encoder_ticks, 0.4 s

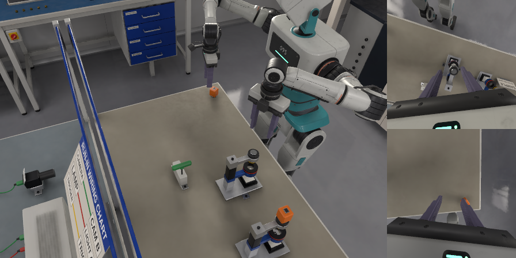R joints 112 39 -102 109 -73 87 81, 420 -154 174, 0 0 -100, -24 -97 0, 60. L joints 137 56 -115 99 -63 100 -113, 421 309 290, 0 0 -100, -44 90 0, 60. Torso joints 389. Base. Camera 956 953 1135, -27 -63 -73, -93 38 1
3323,2493,885,3283,1214,3035,2970,60,3601,2683,741,3180,1332,3191,757,60,389,0,0,2048

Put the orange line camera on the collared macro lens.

3263,2631,847,3442,1114,2986,2631,60,3601,2683,740,3181,1331,3190,758,60,389,0,0,2048
